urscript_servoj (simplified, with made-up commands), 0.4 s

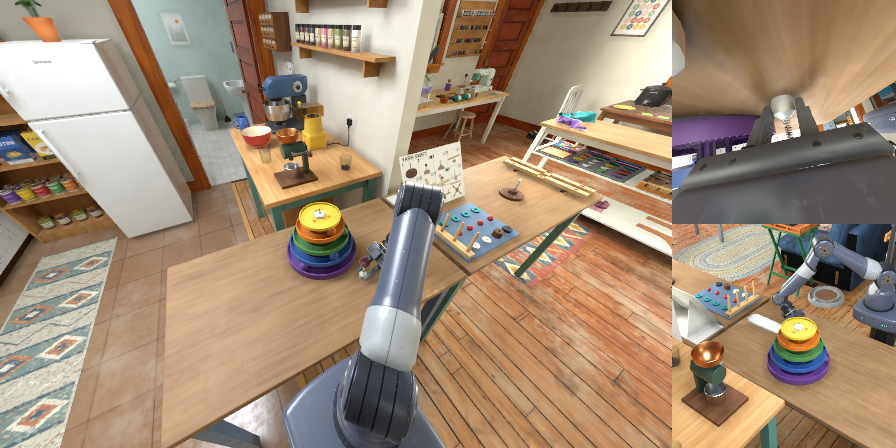R joints 49 67 70 30 82 -152, 411 -241 20, 2 72 -69, -100 4 0, 33. Torso joints 516. Base. Head -30 42. Camera 14 111 749, 64 -37 -67, -49 -87 0
servoj([0.8617, 1.1685, 1.2282, 0.5181, 1.4240, -2.6583])
rq_move(179)
set_torso([0.516])
set_base([0.000, 0.000, 0.0000])
set_head([-0.5164, 0.7344])

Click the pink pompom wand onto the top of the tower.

servoj([0.8625, 1.1498, 1.2358, 0.5167, 1.4346, -2.6528])
rq_move(255)
set_base([0.000, 0.000, 0.0001])
